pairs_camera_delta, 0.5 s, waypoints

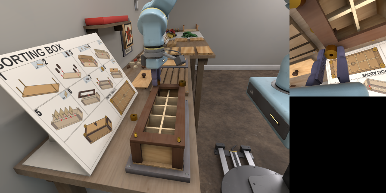R 37 -53 559, 6 89 46, -41 44 -80, 22. Base. Camera 297, -7 -89 -46

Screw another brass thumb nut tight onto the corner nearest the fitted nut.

position x=-5 y=-1 z=+7 rotation rx=+3.9 ry=+58.2 rz=+29.3 grip=-22 | base forward=+0 left=+0 turn_left=+0.0
